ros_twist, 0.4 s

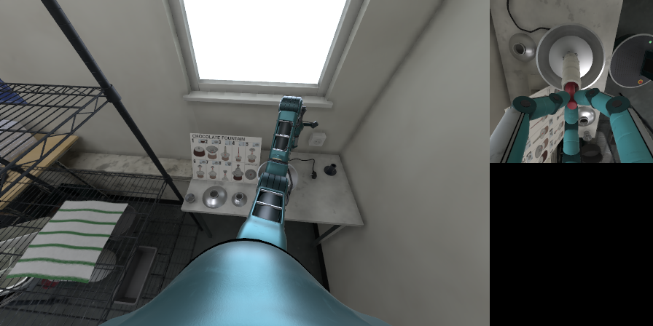R 628 -186 374, -1 0 -100, -85 53 0, 6, tips 0 -11 151, 11 6 152, -9 5 152. Base. Head 0 51. Camera 106 0 899, 63 0 -78, 0 -100 0

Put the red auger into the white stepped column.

twist: {linear: {x: 0.001, y: 0.000, z: -0.023}, angular: {x: 0.00, y: 0.00, z: 0.00}}
gripper: {position: 0.011}
thumb: {thumb_x: 0.000, thumb_y: 0.000, thumb_z: 0.000}
index: {index_x: 0.000, index_y: 0.000, index_z: 0.000}
middle: {middle_x: 0.000, middle_y: 0.000, middle_z: 0.000}
cmd_vel: {linear: {x: 0.000, y: 0.000}, angular: {z: 0.000}}
head: {pan: 0.00, tilt: 0.00}
